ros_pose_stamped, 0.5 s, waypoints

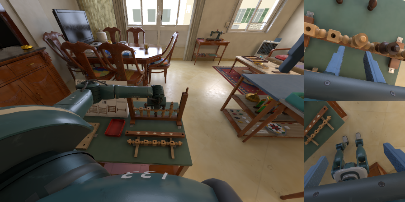R 394 -138 590, 0 0 -100, 0 -100 0, 110. L 547 280 175, 36 23 -91, 52 -86 -1, 38. Base. Head 31 41. Camera 102 44 662, 65 39 -65, 52 -86 0
right_pose: {position: {x: 0.3935, y: -0.1377, z: 0.5900}, orientation: {x: -1.000, y: 0.000, z: 0.000, w: 0.000}}
right_gripper: {position: 0.1100}
left_pose: {position: {x: 0.5471, y: 0.2796, z: 0.1750}, orientation: {x: -0.941, y: -0.262, z: -0.207, w: 0.064}}
left_gripper: {position: 0.0382}
base: {forward: 0.0000, left: 0.0000, turn_left: 0.000}
head: {pan: 0.541, tilt: 0.707}

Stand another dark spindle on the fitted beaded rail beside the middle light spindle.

right_pose: {position: {x: 0.3932, y: -0.1379, z: 0.5898}, orientation: {x: -1.000, y: 0.000, z: 0.000, w: 0.000}}
left_pose: {position: {x: 0.4591, y: 0.3443, z: 0.1951}, orientation: {x: -0.907, y: -0.362, z: -0.197, w: 0.086}}
base: {forward: -0.0002, left: 0.0001, turn_left: 0.000}
